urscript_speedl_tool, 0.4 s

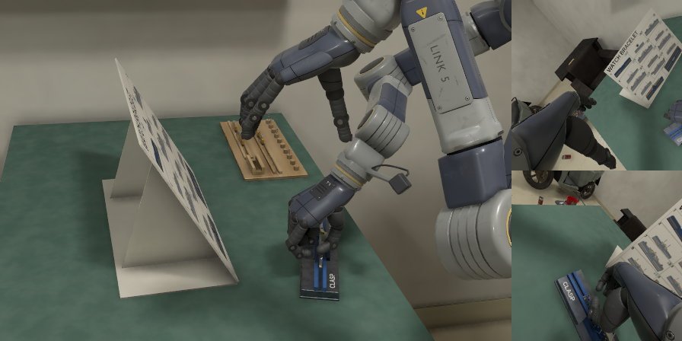R 116 638 988, -3 100 3, -91 -2 -42, 4, tips 17 33 107, 18 60 108, 6 43 74, -10 40 66, -21 39 59. L 64 335 810, 0 100 0, 99 0 -16, 96, tips 15 12 123, 21 -106 124, 4 -106 125, -13 -107 122, -28 -104 102. Base. Camera 676, 1 44 90, 100 -3 0

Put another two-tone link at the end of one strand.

speedl(in_tool([0.000, 0.000, -0.004, 0.00, 0.00, 0.00]), a=5) # right
rq_move(246) # right
set_thumb([0.000, 0.003, -0.003]) # right
set_index([0.000, 0.000, 0.000]) # right
set_middle([0.000, 0.000, 0.000]) # right
set_ring([0.000, 0.000, 0.000]) # right
set_little([0.000, 0.000, 0.000]) # right
speedl(in_tool([0.001, 0.001, 0.000, 0.00, 0.00, 0.00]), a=5) # left
rq_move(0) # left
set_thumb([0.000, 0.000, 0.000]) # left
set_index([0.000, 0.000, 0.000]) # left
set_middle([0.000, 0.000, 0.000]) # left
set_ring([0.000, 0.000, 0.000]) # left
set_little([0.000, 0.000, 0.000]) # left
set_base([0.000, 0.000, 0.000])
